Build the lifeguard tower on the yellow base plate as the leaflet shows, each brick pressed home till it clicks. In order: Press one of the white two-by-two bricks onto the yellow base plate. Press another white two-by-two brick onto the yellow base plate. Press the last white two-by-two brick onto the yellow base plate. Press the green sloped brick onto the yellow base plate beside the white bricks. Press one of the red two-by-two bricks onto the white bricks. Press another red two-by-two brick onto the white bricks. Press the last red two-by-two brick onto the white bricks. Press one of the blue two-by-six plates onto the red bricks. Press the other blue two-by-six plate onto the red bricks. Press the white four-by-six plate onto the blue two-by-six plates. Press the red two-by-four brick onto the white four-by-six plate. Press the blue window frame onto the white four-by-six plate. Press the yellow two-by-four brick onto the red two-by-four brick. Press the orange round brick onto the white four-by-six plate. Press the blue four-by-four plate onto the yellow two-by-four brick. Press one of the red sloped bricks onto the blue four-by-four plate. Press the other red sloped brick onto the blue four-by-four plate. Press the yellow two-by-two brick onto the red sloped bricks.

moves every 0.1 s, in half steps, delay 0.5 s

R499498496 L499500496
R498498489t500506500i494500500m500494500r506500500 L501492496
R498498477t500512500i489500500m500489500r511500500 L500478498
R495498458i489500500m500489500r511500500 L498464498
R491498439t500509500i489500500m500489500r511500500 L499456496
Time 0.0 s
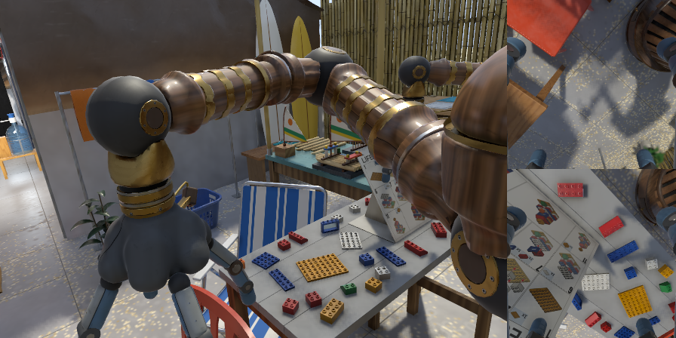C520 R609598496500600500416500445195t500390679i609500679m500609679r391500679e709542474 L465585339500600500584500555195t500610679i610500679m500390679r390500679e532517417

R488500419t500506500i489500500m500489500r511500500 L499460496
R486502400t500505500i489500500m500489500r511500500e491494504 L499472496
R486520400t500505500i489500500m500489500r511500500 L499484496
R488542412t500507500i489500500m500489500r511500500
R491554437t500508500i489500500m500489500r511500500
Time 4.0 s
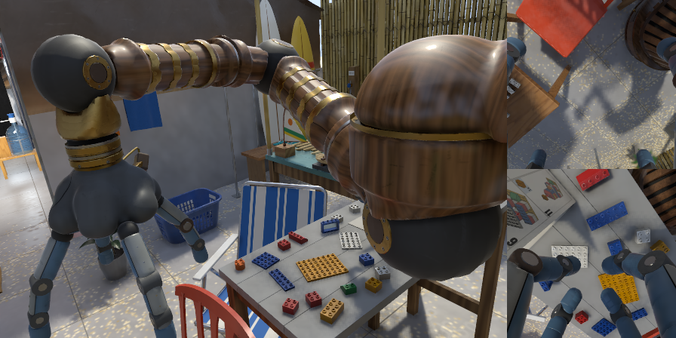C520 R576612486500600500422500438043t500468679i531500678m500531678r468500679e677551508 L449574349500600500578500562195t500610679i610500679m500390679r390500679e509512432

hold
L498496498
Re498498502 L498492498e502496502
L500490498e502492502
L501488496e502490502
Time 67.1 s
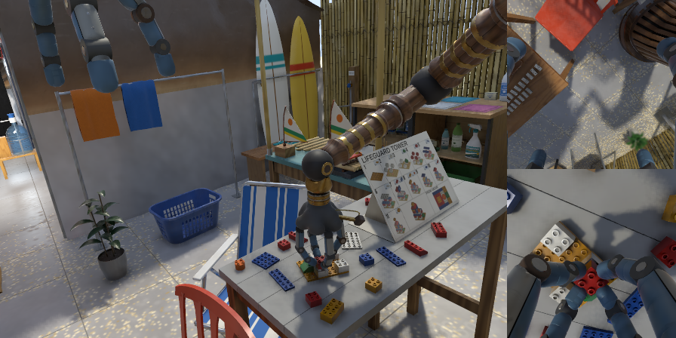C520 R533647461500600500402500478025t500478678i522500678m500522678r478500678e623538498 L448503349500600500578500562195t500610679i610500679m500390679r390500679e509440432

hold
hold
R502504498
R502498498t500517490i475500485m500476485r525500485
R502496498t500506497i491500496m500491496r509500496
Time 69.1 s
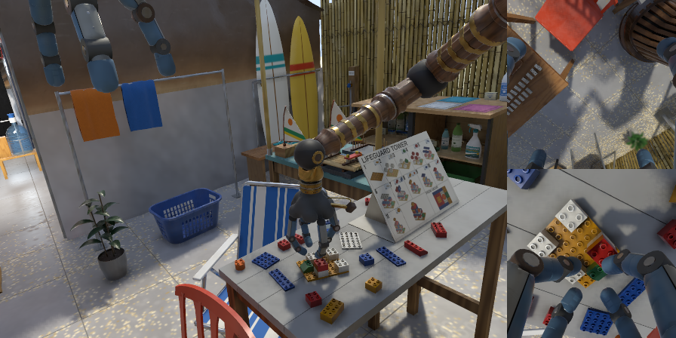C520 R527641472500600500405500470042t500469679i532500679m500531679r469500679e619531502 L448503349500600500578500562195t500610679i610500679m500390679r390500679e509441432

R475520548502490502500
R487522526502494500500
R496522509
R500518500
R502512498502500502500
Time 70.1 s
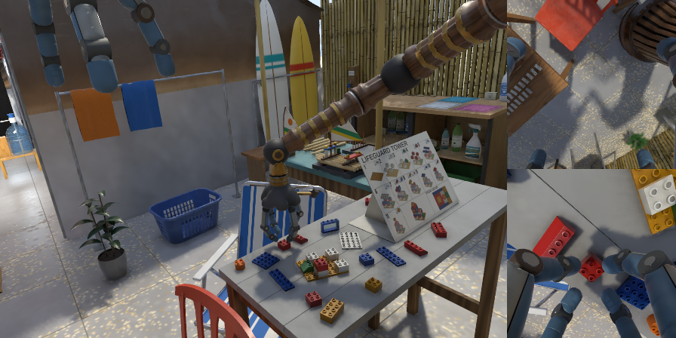C520 R510648502500600500415500448043t500469679i532500679m500531679r469500679e603529499 L448503349500600500578500562195t500610679i610500679m500390679r390500679e509440432

R500524498
R501524496
R501518496t500502500i497500500m500497500r503500500
R502512498t500508500i491500500m500491500r509500500
R502506500t500512500i488500500m500488500r512500500
Rt500512500i487500500m500487500r513500500
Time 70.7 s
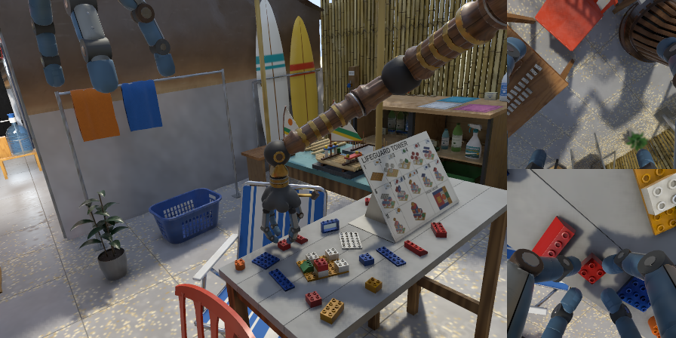C520 R510651502500600500415500448043t500469679i532500679m500531679r469500679e602531498 L448503349500600500578500562195t500610679i610500679m500390679r390500679e509440432

Rt500507500i493500499m500493499r507500499
Rt500508494i487500491m500486491r513500491
Rt500516488i474500482m500474482r525500482
Rt500523483i466500475m500465474r534500475
Rt500522486i468500478m501468478r532500478
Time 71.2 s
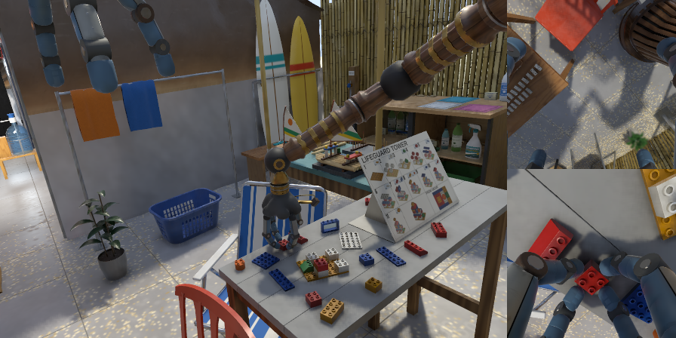C520 R510655502500600500415500448028t500476679i525500680m500524680r476500680e601533496 L448503349500600500578500562195t500610679i610500679m500390679r390500679e509440432

Ri468500479r531501479
hold
hold
hold
R500484498
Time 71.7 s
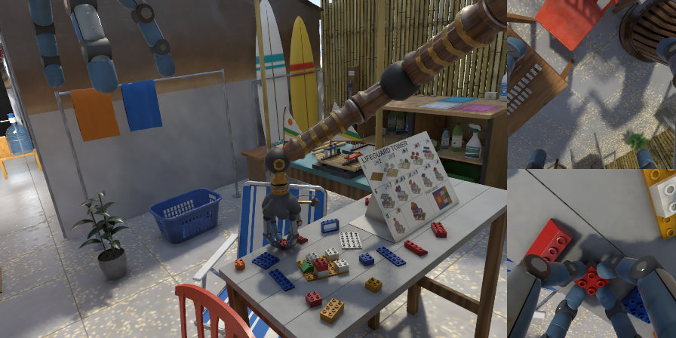C520 R510655502500600500415500448025t500478678i523500678m499522678r478500678e601533496 L448503349500600500578500562195t500610679i610500679m500390679r390500679e509441432

R503468494e500482512
R513452482500508500500e517474519
R527446464500516500500e533480522
R548460440500526500500e550494517
R564478418498532500500e559510509
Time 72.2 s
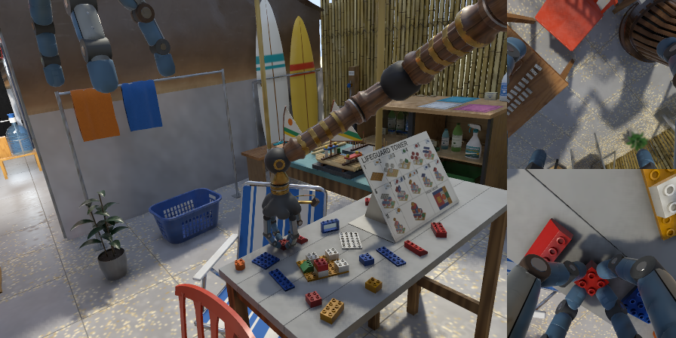C520 R510655502500600500415500448025t500478678i523500678m500522678r478500678e601532497 L448503349500600500578500562195t500610679i610500679m500390679r390500679e509440432

R564490416498530500500e553518500
R556500427498524498500e542522495
R540506446498516498500e526520493
R527508462498510498500e516516493
R514510478e503510494
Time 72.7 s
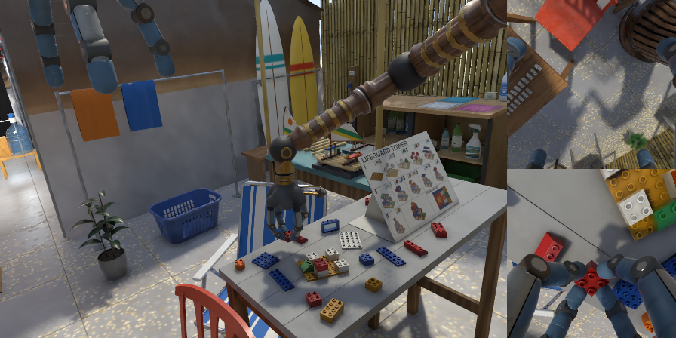C520 R518644492499600501408500461025t500478678i523500678m500522678r478500678e614528503 L448503349500600500578500562195t500610679i610500679m500390679r390500679e509440432

R506512491
R502510498
R502506498500502500500
hold
hold
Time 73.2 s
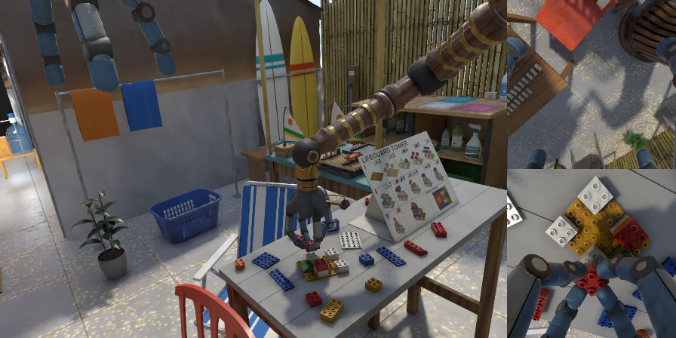C520 R529644477500600500403500478025t500478678i523500678m500522678r478500678e622533501 L448503349500600500578500562195t500610679i610500679m500390679r390500679e509441432

R500500498
R500500498
hold
hold
R500500498
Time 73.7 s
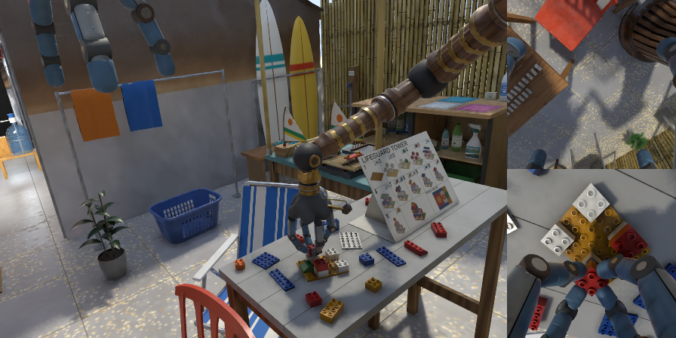C520 R530646477500600500402500479025t500478678i523500678m500522678r478500678e622534501 L448503349500600500578500562195t500610679i610500679m500390679r390500679e509441432

R500502498
R500504498500498498500
R502508498
R502510498500500500500
R500512498
R500512498
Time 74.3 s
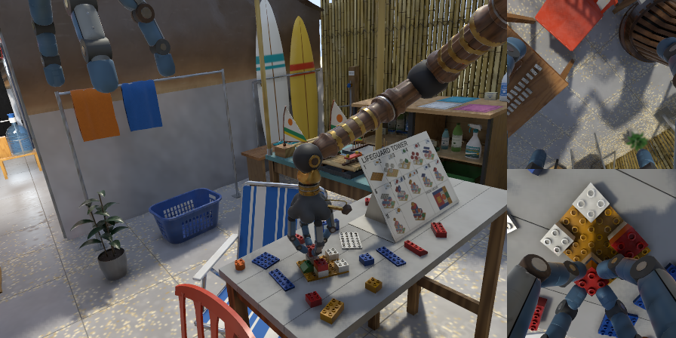C520 R530647477500600500402500479025t500478678i523500678m500522678r478500678e622534501 L448503349500600500578500562195t500610679i610500679m500390679r390500679e509441432

R500516498r530500480
R500512498
Rm500468479r532500479
hold
hold
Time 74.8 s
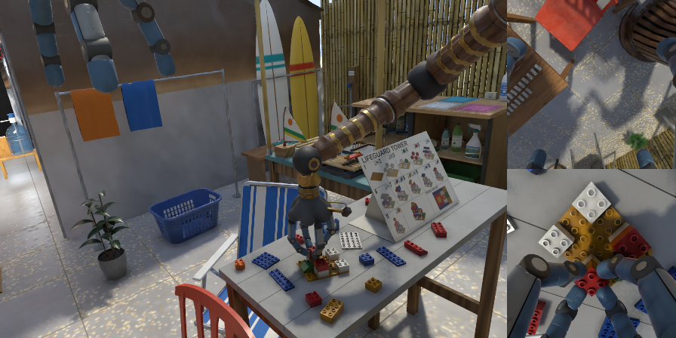C520 R530649477501600500402501478025t500478678i523500678m500522678r478500678e621535500 L448503349500600500578500562195t500610679i610500679m500390679r390500679e509441432

R500504498
R502498498t500516490i475500485m500475485r525500485
R500496498t500506497i491500496m500491496r509500496
R500496498t500499500i501500500m500501500r499500500
R500494498t500499500
R503494496t500499499i501500499m500501499r499500499
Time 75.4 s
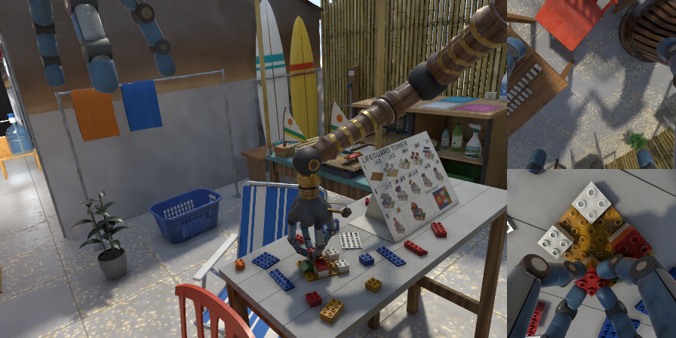C520 R530649477501600500402501478025t500478678i523500678m500522678r478500678e621535500 L448503349500600500578500562195t500610679i610500679m500390679r390500679e509441432

R502490498t500498499i501500499m500501499r499500499
R500484498t500497499i503500499m500503499r497500499
R500476498t500497500i503500500m500504500r496500500
R501472492t500497500i504500500m500504500r496500500
R496472469500498502500t500497501i504500501m500504501r495500501e491490504
